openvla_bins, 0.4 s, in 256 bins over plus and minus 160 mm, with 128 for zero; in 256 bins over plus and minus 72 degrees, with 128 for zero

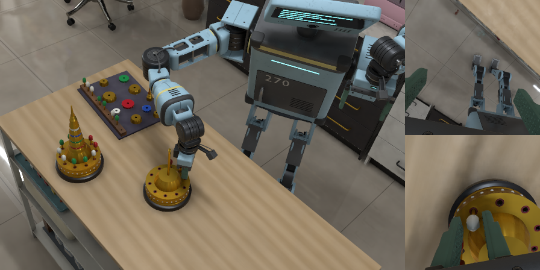R -56 125 1621, -9 69 72, -20 69 -69, 26. L 475 -74 1418, -9 69 72, -94 -30 17, 110. Base. Camera 1356, 9 -69 -72

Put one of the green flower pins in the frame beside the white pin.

129 123 123 128 128 128 59 128 128 128 128 128 128 255 128 128 128
